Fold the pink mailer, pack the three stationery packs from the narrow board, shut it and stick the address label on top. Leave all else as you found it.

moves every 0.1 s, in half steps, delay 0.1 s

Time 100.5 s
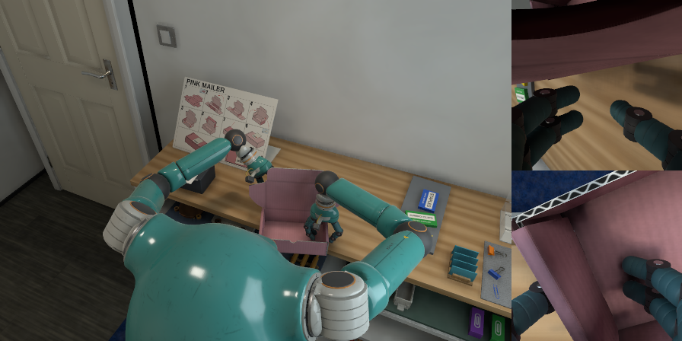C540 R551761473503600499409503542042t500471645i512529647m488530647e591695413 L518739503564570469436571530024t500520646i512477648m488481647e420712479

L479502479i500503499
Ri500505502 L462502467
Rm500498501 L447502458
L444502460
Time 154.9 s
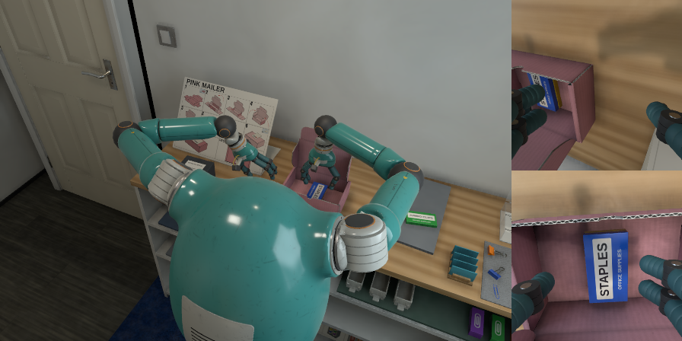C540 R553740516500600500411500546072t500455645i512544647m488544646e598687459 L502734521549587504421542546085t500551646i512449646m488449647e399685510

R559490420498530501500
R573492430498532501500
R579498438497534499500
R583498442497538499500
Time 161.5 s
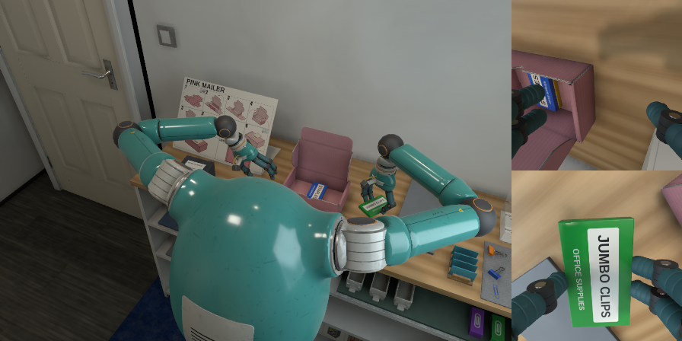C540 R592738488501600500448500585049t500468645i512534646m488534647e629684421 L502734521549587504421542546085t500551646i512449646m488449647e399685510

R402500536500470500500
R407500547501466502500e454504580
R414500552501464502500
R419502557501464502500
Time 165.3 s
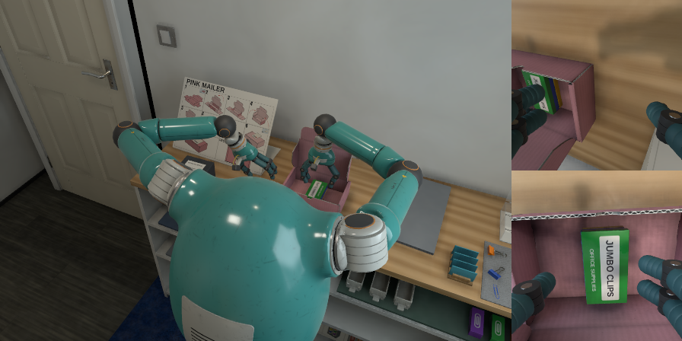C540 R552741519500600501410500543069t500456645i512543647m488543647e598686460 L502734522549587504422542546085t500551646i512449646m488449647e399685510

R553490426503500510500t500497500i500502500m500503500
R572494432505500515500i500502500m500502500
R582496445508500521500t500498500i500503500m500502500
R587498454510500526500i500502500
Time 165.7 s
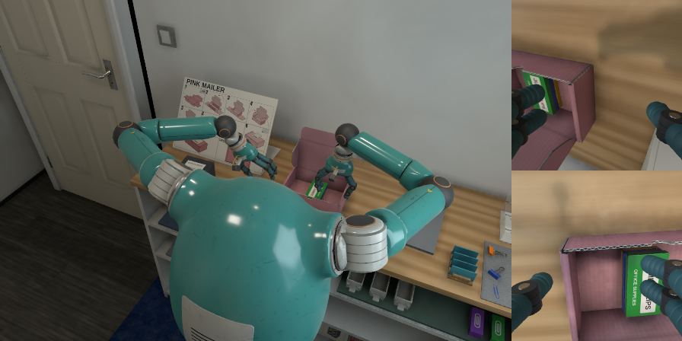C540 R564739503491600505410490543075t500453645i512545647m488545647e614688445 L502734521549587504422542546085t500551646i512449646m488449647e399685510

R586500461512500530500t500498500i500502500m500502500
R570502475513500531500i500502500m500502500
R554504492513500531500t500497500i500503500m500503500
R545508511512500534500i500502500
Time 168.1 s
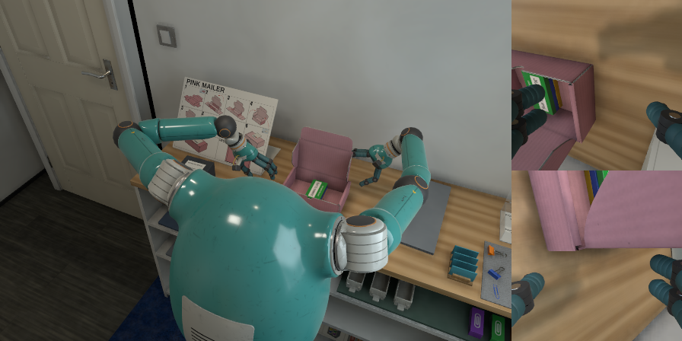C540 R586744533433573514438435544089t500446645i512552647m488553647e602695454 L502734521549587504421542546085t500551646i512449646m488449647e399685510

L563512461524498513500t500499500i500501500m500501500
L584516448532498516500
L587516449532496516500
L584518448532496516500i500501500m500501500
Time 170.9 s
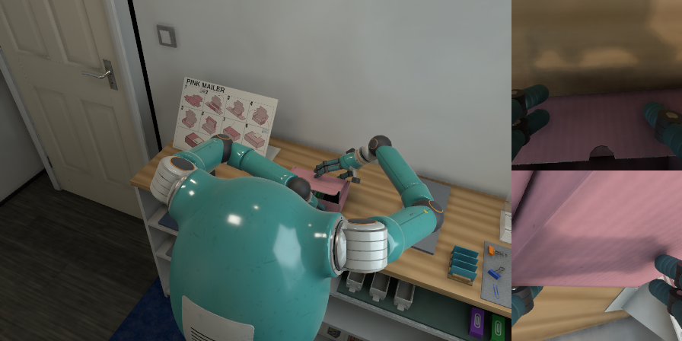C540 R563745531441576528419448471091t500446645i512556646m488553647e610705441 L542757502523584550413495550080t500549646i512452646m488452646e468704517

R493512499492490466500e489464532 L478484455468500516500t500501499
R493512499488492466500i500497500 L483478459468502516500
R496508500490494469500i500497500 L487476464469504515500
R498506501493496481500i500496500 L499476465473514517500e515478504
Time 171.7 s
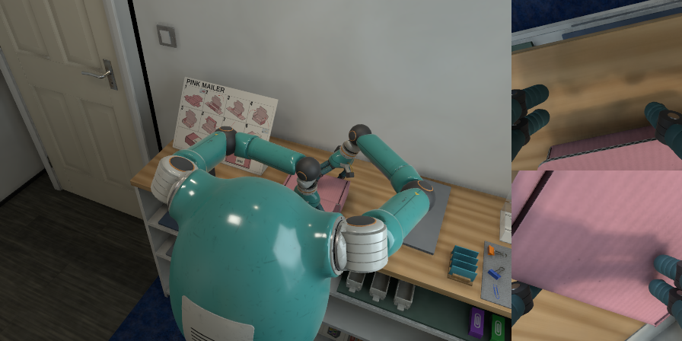C540 R562749530466593515410472467091t500446645i512555646m488553647e606696451 L538749484506599513424496564081t500550645i512452646m488452646e472697518

Ri500495501 L502498495
R498502501i500495501
hold
hold
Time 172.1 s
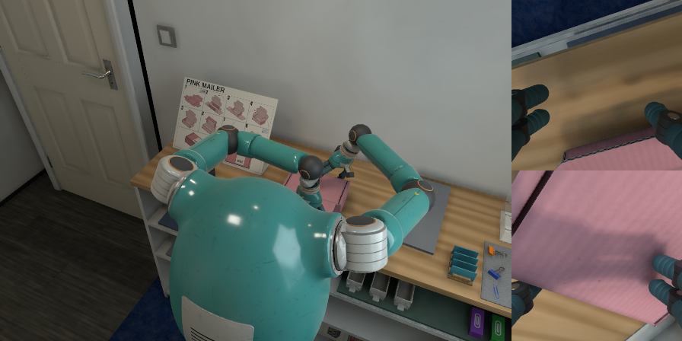C540 R562749530466593515410473467090t500446645i512554647m488553647e606696451 L539748482505599510430496571081t500550645i512452646m488452646e474695518

hold
Ri500495500 L501498502
hold
hold
L501500502
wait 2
R501502497496508497500i500497501 L516496488496498502500
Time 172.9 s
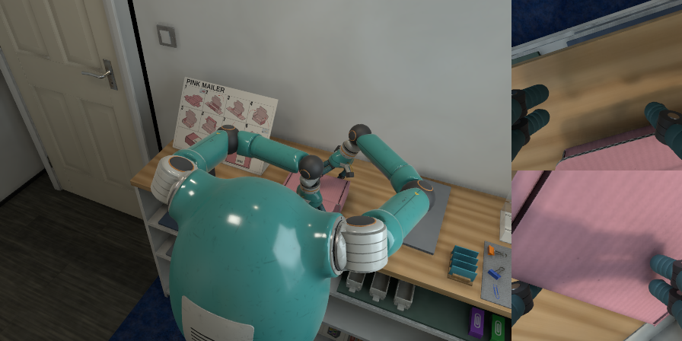C540 R562748530466593515410472467089t500446645i512552646m488553647e606696451 L540748482505599510430496571081t500550645i512452646m488452646e474695518

R500502496493512495500 L531490476493496503500
R499502498494510496500 L533474482493498503500
L529460495493500503500
Ri500498500 L534458506493500503500
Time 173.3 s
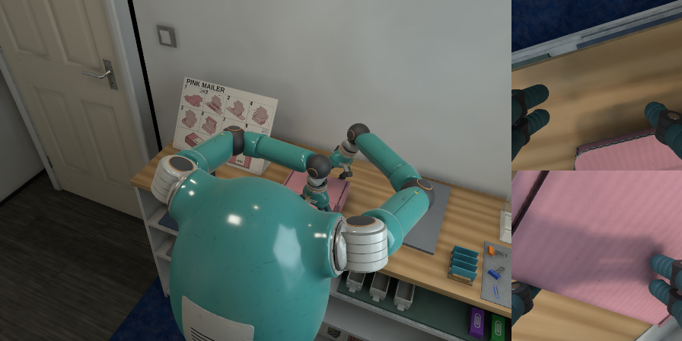C540 R562748530468594514408473473090t500446645i512552647m488553647e605695451 L545745479503600506429498570081t500550645i512452646m488452646e480694516

R500502500501500497500 L543464510493500503500
L545476516495500503500
Rt500500501 L539488521496500502500
L526510523
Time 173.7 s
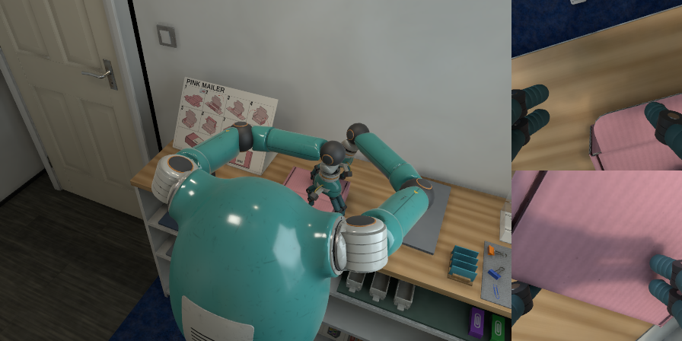C540 R562748530469594514407474473090t500446645i512552647m488553647e605695451 L553738480500600501429499570081t500550645i512452646m488452646e486689514

L516530523
Ri500499500 L507546514
Rt500501500 L502554504
L498556496
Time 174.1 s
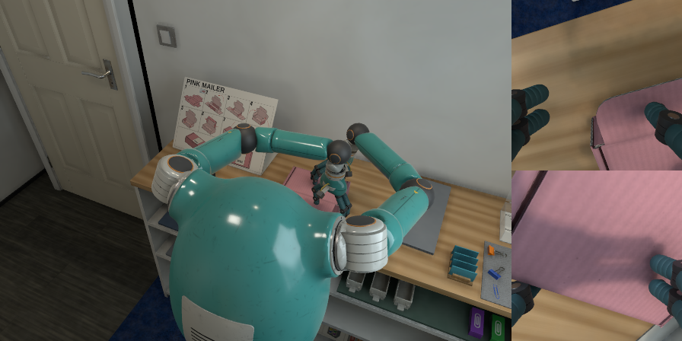C540 R562748530469594514407474474090t500445646i512552647m488553647e605695451 L557741485499600500429500570081t500550645i512452646m488452646e487691512

R500502500501500502500 L496554495
R502500499504502513500 L495556494t500499501
R504496500509504524500 L496550495t500498501
R504490500513506531500t500501499i500499501 L499530498
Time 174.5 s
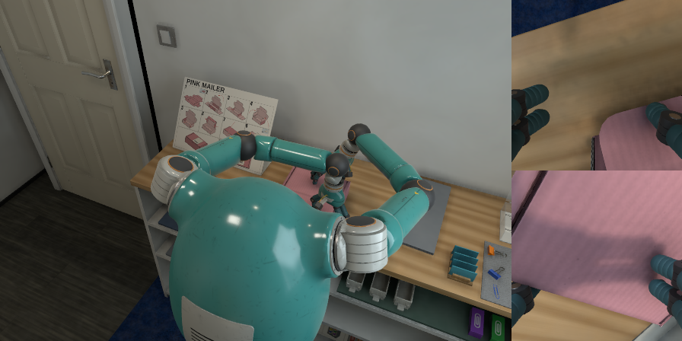C540 R562748529465593515408470474090t500446646i512553646m488553647e606696450 L556754484499600501429499570082t500550645i512452646m488452646e487697511

R505488502512508534500 L502510504
R504488503510508535500i500501500 L503492512
R504490503508510534500 L506484517499500498500
R503492501506510535500 L507476523
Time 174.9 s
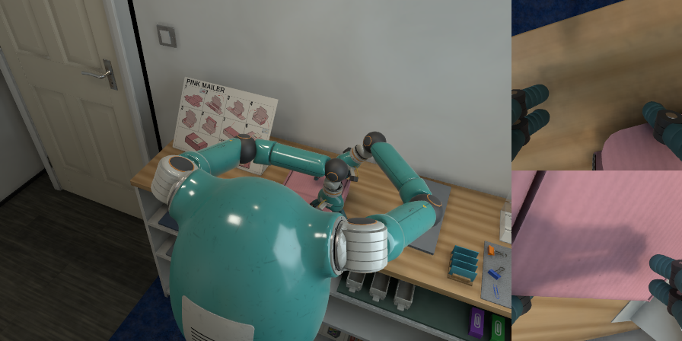C540 R563746530446580525416451475092t500443645i512552647m488553647e610703443 L556757484499600500429499570079t500548646i512452646m488452646e486699511

R500492500505508533500t500506501 L506472526t500502500
R497496499501506521500 L504472527
Rt500509502 L501474526t500503500
L503474525504502498500
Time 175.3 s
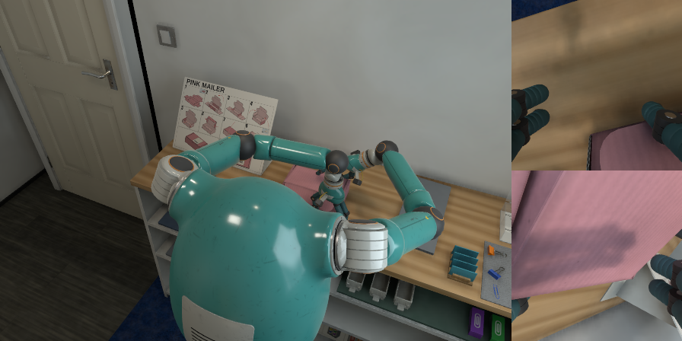C540 R564744531433567531426437476095t500441644i512553647m488553647e611709438 L557753487500600500428500570078t500547646i512452646m488452646e486696512

Rt500509501 L503474525507502497500t500503500
L503476525514502493500
L502480523520500490500
L503486521524500491500
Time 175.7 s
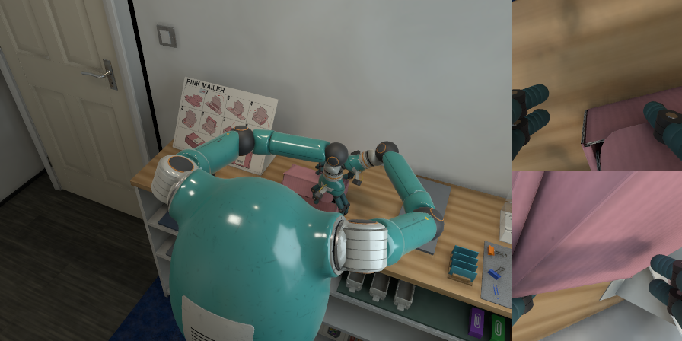C540 R563744531432566532427436477090t500445646i512553647m488553647e611709438 L558748492502600503428499570080t500549646i512452646m488452646e485693514

L505492520526502490500
L504496513516502492500
hold
hold
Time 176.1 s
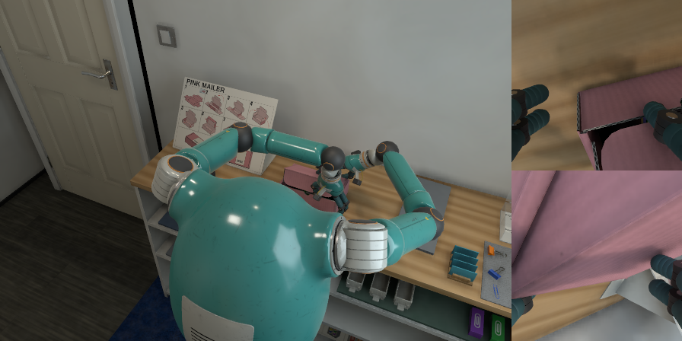C540 R564744531432566532427436477091t500445646i512553647m488553647e611709438 L558746495509598519428493569080t500549646i512452646m488452646e484691514

L502496504504502498500
L499496498t500503499
Rt500507500 L497496495
L495498494
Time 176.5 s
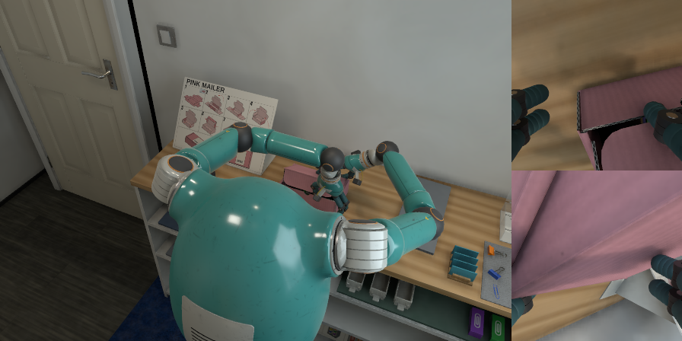C540 R564744531432566532427436477091t500445646i512553647m488553647e611709438 L558745495509598520428493568080t500549646i512452646m488452646e484691514

L497496499t500501500
Rt500503500 L501494506
L506494513
Rt500502500 L507496514t500500501
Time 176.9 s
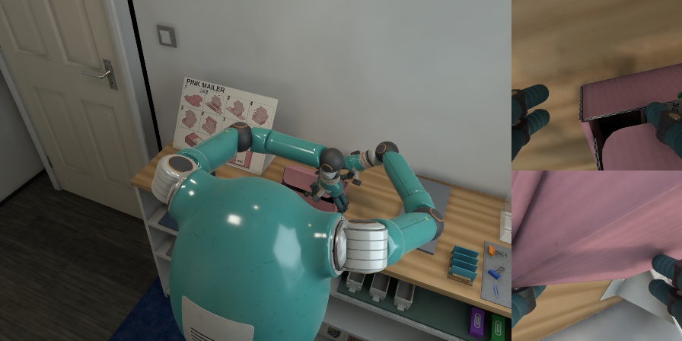C540 R563744531432566532427435477088t500449645i512554647m488553647e611709438 L558745494509597521428492569082t500551645i512452646m488452646e484691515

Rt500501500i500499500 L506496513t500500501
L506496513t500500499
Rt500500501 Lt500500499
R498504496499498498500
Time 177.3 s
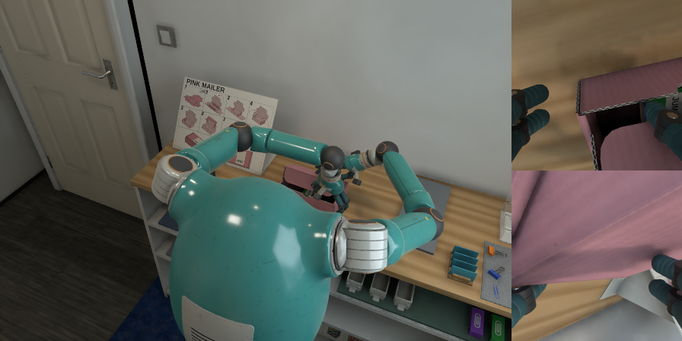C540 R563743531431565532427435478088t500448645i512553646m488553647e611709438 L559745497509597520428493569080t500549646i512452646m488452646e484690515

Rt500500501 Lt500501500
Rt500499500
R496506497i500499501 L501496502500502500500
R495508498501502488500 L496498497500510500500
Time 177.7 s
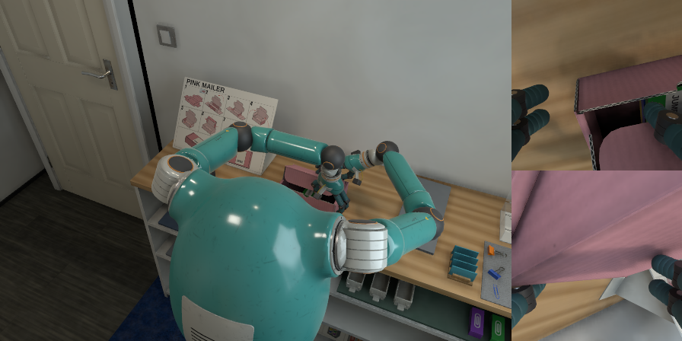C540 R563743531431565532428435478089t500447646i512553646m488553647e611709438 L559745497509597520428493569080t500549645i512452646m488452646e484690515

R494510496501504479500 L493500495500516500500
R493512495501500475500t500499499i500497500 L494498496
R493512495500492473500e504474513 Lt500502500
R494512496498488472500 L496496495503502501500
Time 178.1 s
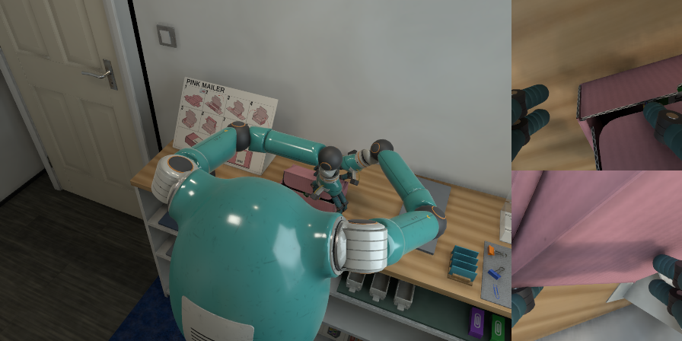C540 R562745530440573533420445477090t500446646i512554647m488553647e612707438 L558745495511598519433493574080t500549645i512452646m488452646e483690515

R496512495494490474500 L491494486
R494512496491490473500i500496501 L485488474500502500500
R495510498490492469500 L480482467t500500501
R494510501489494468500 L475470472495500503500t500499500
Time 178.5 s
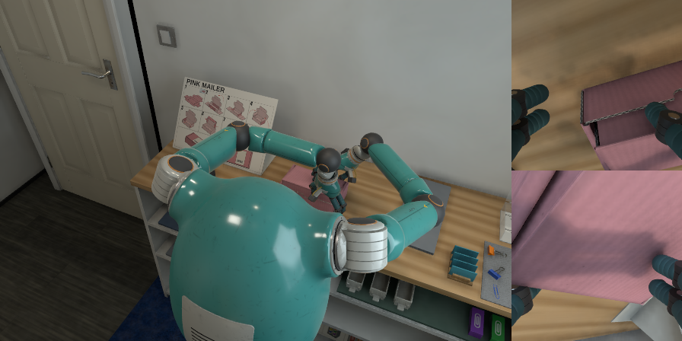C540 R562747530453585525413460473090t500446645i512554647m488553647e611702443 L555744492511597520434493575081t500550645i512452646m488452646e483690515

R495510503487494469500 L475462481491500504500
R495510503486496471500 L482474491494500505500
R495510503487498473500i500497500
R498506501494500483500
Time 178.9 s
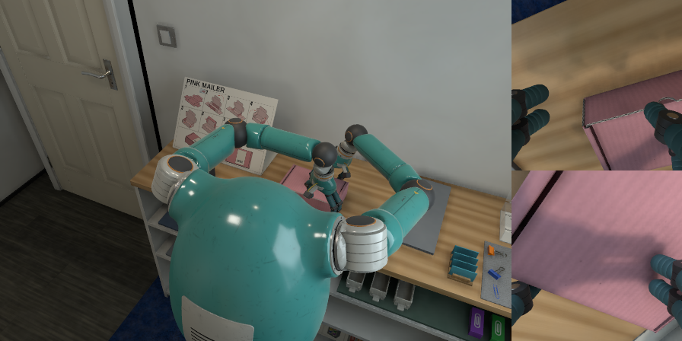C540 R561749530472595515407477473090t500446645i512553647m488553647e605696451 L551738488508598515434494575080t500549645i512452646m488452646e481688516

R500508500499500494500 L497500504499500498500t500496500i500504500m500504500
R503508501505502511500 L482496518496496495500t500497500i500503500m500503500
R505506502511504523500i500496501 L464492535493492490500t500490500i500508500m500508500
R511498504516506528500 L446488550490488485500t500497500i500505500m500505500
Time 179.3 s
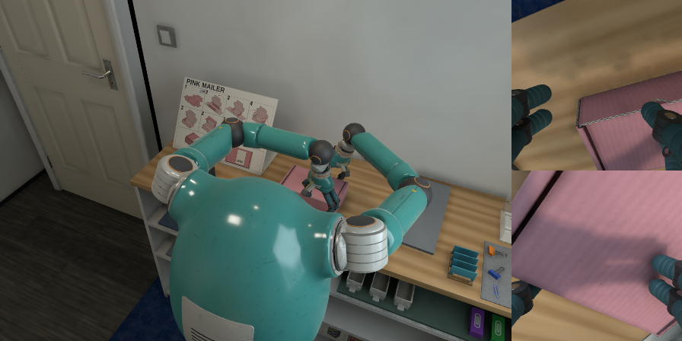C540 R561749530470594515407475474090t500446645i512554646m488553647e604695453 L549737490510599514432497574075t500546645i512455646m488454646e478688518

R514490506517506530500t500501501 L434486561489486481500t500494500i500505500m500505500e381504533
R514484506512504525500t500501500i500501500m500499500 L428486563486484480500t500496500i500505500m500505500
R515478504509502518500t500504500i500498500m500496500 L428486563486484480500t500495500
R521460501t500506500i500496500 L430486562486484480500t500487498i500510499m500510499
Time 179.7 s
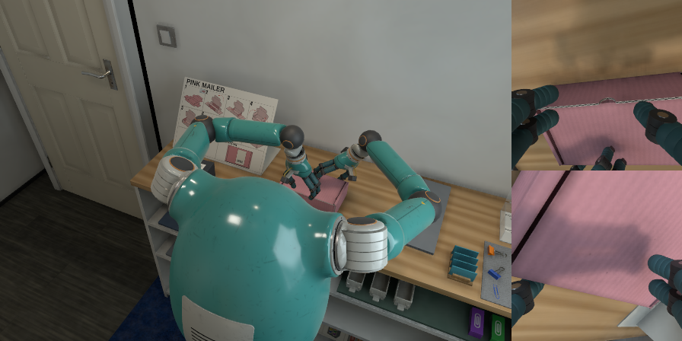C540 R563747531454585525412460474088t500447645i512551647m488553647e609701445 L535734503523597507426514565062t500539645i512461646m488461646e455690524

R525448497t500502500i500497500 L428488563486484480500t500495500i500505500m500505500
R522452494i500501500m500499500 L428488563486486480500t500496500i500505500m500505500
R519468489500502500500t500505500i500496500m500495500 L432488562486486480500t500497501i500504501m500504501
R515480480498504496500t500501500i500497500m500497500e521482483 L441490553490486483500i500504500m500504500
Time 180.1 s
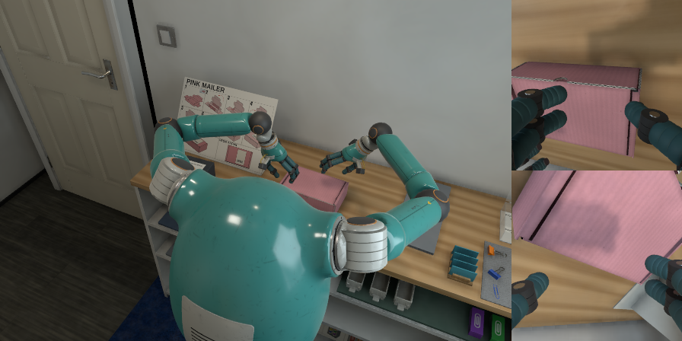C540 R568738531452584526413459473082t500450645i512548647m488549647e613697443 L522731515536593501422529556048t500533645i512467646m488467646e427690522

R513486467497506493500t500503500i500496500m500495500 L456492541492490488500t500496500i500505500m500505500
R508486456496508487500t500502500i500495500m500495500 L476494523495494494500t500499500i500501500m500501500
R503488447495508485500t500507500m500495500 L493498508t500492498i500506499m500506499
R499488443493510481500t500508500i500495500m500495500 Lt500499500i500502500m500503500
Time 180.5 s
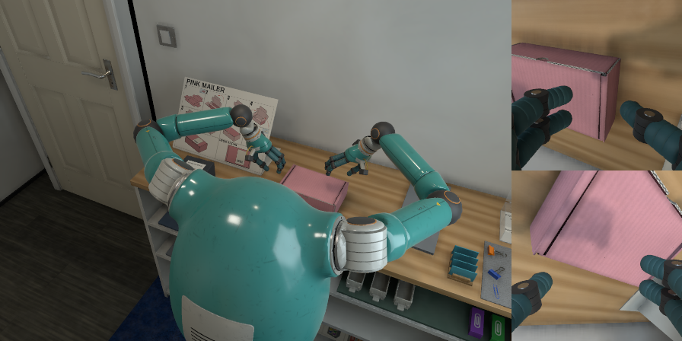C540 R570734523460588527409465479073t500454645i512543647m488544647e618694438 L512729524545589498422541547040t500528645i512472646m488471646e412689517

R496492437492514479500t500506500i500495500m500495500 Lt500495499i500504499m500504499
R492490437494514478500t500504500i500495500m500495500 Lt500502501i500500501m500500501
R491492435493514477500t500505500i500495500m500495500
R490494438491514478500t500505500i500495500m500495500
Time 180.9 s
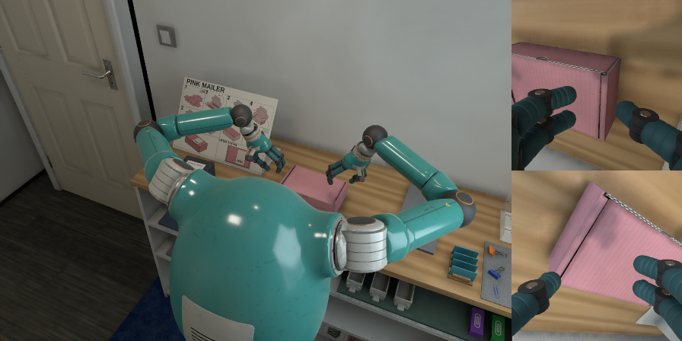C540 R570732509477594526403479489060t500461646i512538647m488538647e623689432 L512729524545589498422540547034t500525645i512475646m488474646e412689517

R489496441492512479500t500505500i500495500m500495500
R487498446493510481500t500505500i500495500m500495500
R489498454495510485500t500505500i500495500m500495500
R494500474496506491500t500504500i500495500m500495500
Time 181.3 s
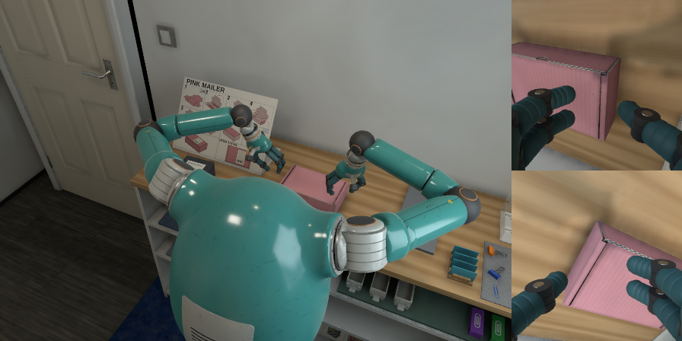C540 R567731497493597523400494499048t500467646i512533647m488533647e624685431 L512729524545589498422540547036t500527645i512474647m488474647e412689517

Rt500507499i500494499m500495499
Rt500502500i500498500m500498500
Ri500499500m500499500
hold
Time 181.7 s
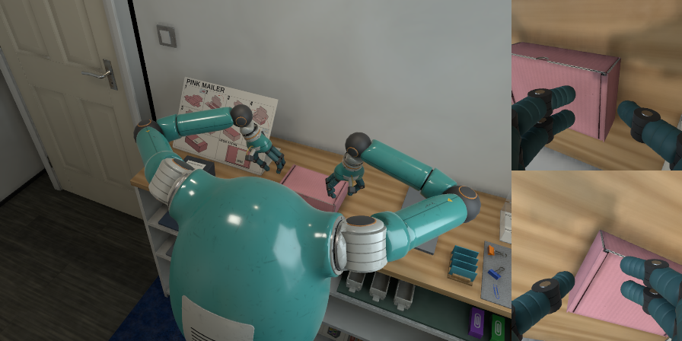C540 R567731495496598522400496501039t500472645i512528647m488528647e624684432 L512729524545589498422540547036t500527645i512474647m488474647e412689517

Rt500499500
R498498501
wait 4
L499500498499500498500
L500502496496500497500
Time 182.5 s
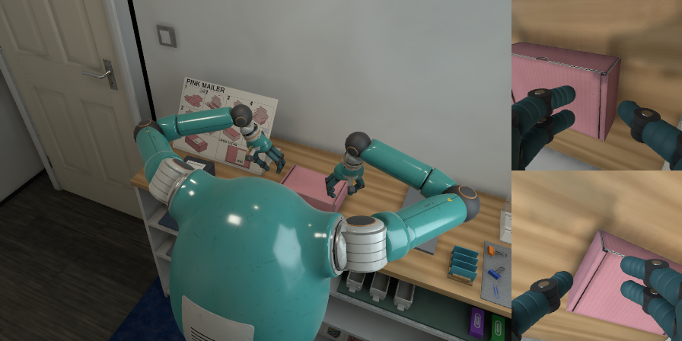C540 R567731495496598522400496501040t500471645i512528647m488528647e624684432 L512729524545589498422540547036t500527645i512474647m488474647e412689517

L501502493493500495500e495516494
L503502488492500493500e493528490
L502504486489498492500e492534488
L502504486488496488500e490536485
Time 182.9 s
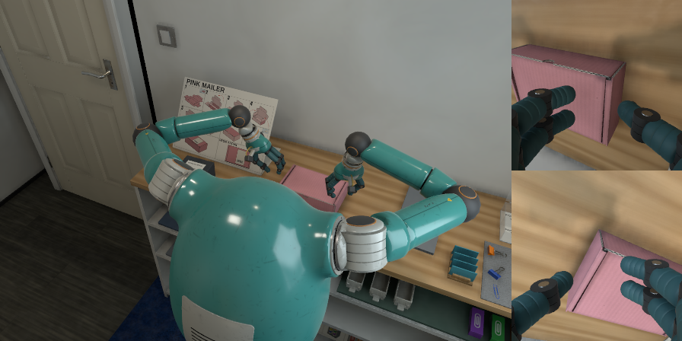C540 R567731495496598522400496501040t500471645i512528647m488528647e624684432 L513730523548587495423545546036t500527645i512474647m488474647e411692516

L499502485484496485500e486542480
L497500484483496484500e483546475
L494500487481494485500e483552468
L490498489481490483500e480554463
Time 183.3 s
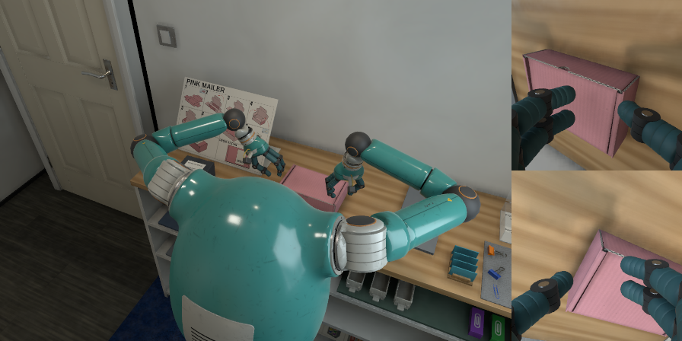C540 R567731495496598522400496501040t500471645i512528647m488528647e624684432 L512730519557581487427557538036t500527645i512474647m488474647e408701512

L485498492479488479500e475556457
L478500495478486477500e471558449
L470498501478484477500e470556441
L461498506479482479500e468554433
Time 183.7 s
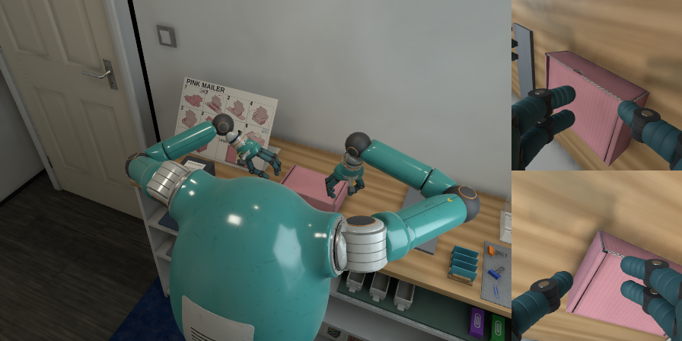C540 R567731495496598522400496501040t500471645i512528647m488528647e624684432 L509729518569569480434572522036t500527645i512474647m488474647e403713502

L451500508479478479500e466552425
L442502513481474478500e463548418
L430504516482472480500e462542412
L419504517484470481500e462534407
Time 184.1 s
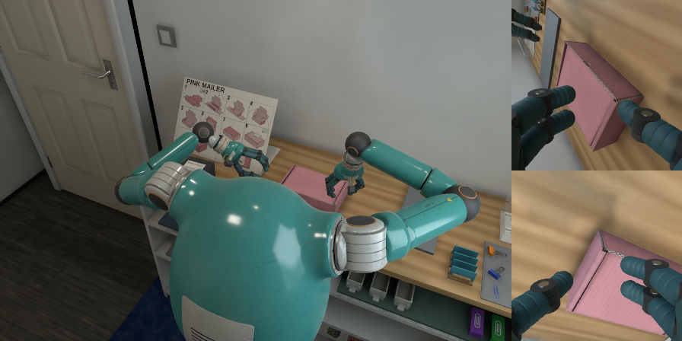C540 R567731495496598522400496501040t500471645i512528647m488528647e624684432 L501728519581556482444583502036t500527645i512474647m488474647e395724487

L410504517486468485500e463526405
L402508514487468486500e463518400
L396508510489468487500e467510398
L392508506491466491500e469502399
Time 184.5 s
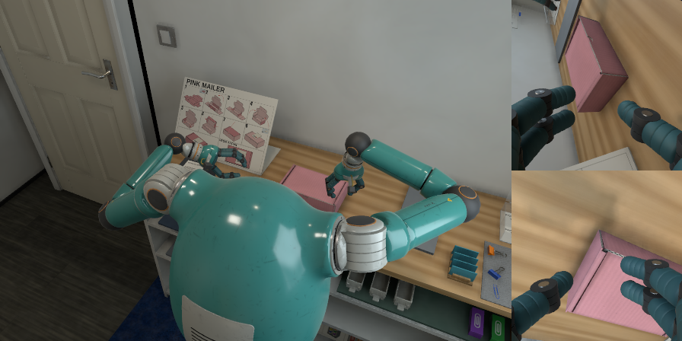C540 R567731495496598522400496501040t500471645i512528647m488528647e624684432 L479729524591542499459589479036t500527645i512474647m488474647e387730466

L387508501493466495500
L386504495494466496500
L389500491495468498500
L393498485496470502500e482476417
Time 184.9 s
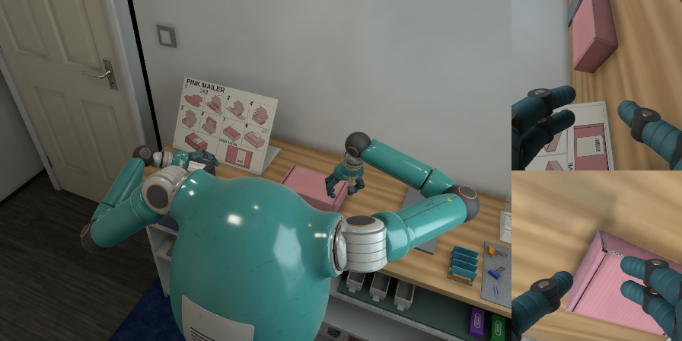C540 R567731495496598522400496501040t500471645i512528647m488528647e624684432 L455731525591538520471589464036t500527645i512474647m488474647e381729444

L400496482497472504500e484470421
L408492480499476503500e487470431
L417492480500478504500e491472435
L426492480500480504500e494472445
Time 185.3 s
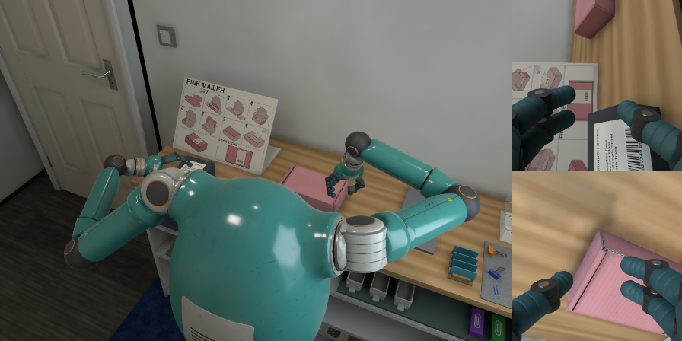C540 R567730495496597522400496501040t500471645i512528647m488528647e623683432 L432730521584539537478588457036t500527645i512474647m488474647e378724427

L440488482500484504500
L452488483500488504500
L464494486500490504500
L476496492
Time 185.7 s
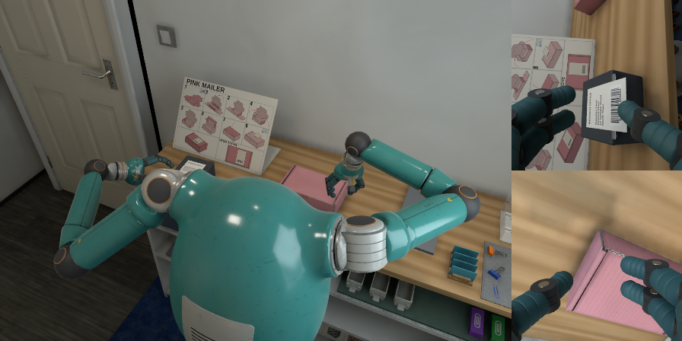C540 R567731495496597522400496501040t500471645i512528647m488528647e624684432 L419728517577542547480587455036t500527645i512474647m488474647e377719417

L488496497500496500500
hold
hold
L510524502507500497500i500501500m500501500
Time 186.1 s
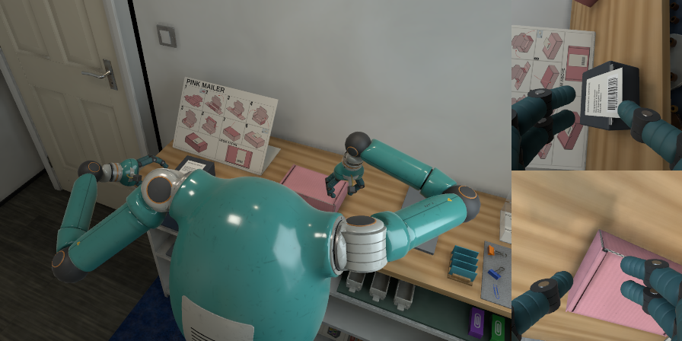C540 R567731495496598522400496501040t500471645i512528647m488528647e624684432 L415727516575543550481587454036t500527645i512474647m488474647e377718414

L520548506517500494500
L528564513521500492500t500496499i500504499m500504499
L533568517521502492500t500497500i500503500m500504500
L534558524513500496500i500503499m500503499
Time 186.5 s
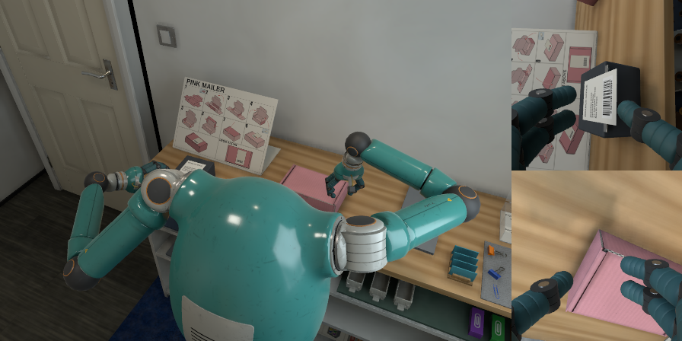C540 R567731495496598522400496501040t500471645i512528647m488528647e624684432 L418733517576537553484591461035t500527645i512475647m488475647e384727413

L530542530505500497500t500495499i500505499m500505499e518526520
L525526533t500499500i500501500m500501500
L521514534t500497499i500503499m500503499
L516508532t500499501i500501501m500501501
